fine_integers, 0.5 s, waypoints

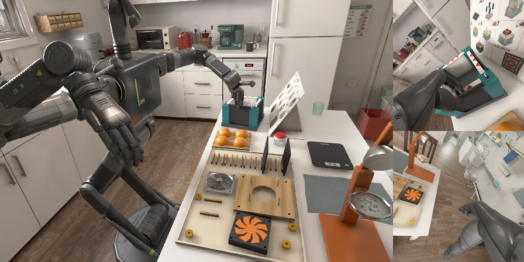R 275 -456 1160, 0 0 -100, 94 -35 0, 96, tips 15 -12 123, 21 106 124, 4 106 125, -13 107 122, -28 104 102. L 388 470 904, 1 7 -100, -6 -100 -7, 1, tips 15 -39 124, 24 -55 125, 6 -56 125, -10 -42 56, -22 -42 51. Base. Camera 600 -840 1452, -31 83 -47, 95 32 -6
27473,-45571,115983,25745,17962,-12,9600,1495,-1203,12306,2111,10565,12424,395,10633,12532,-1254,10668,12163,-2812,10436,10222,38751,46991,90389,-30745,890,-118,148,1471,-3874,12429,2367,-5454,12540,636,-5588,12464,-1001,-4229,5611,-2174,-4174,5084,0,0,0

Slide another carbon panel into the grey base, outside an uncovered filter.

27458,-45601,115961,25752,17970,-20,9600,1492,-1200,12307,2112,10562,12425,393,10631,12533,-1256,10666,12164,-2813,10435,10224,38683,46962,90301,-30755,895,-96,1020,1456,-3373,12455,2369,-5939,12547,650,-5948,12506,-1049,-4179,5675,-2136,-4175,5078,-6,11,2
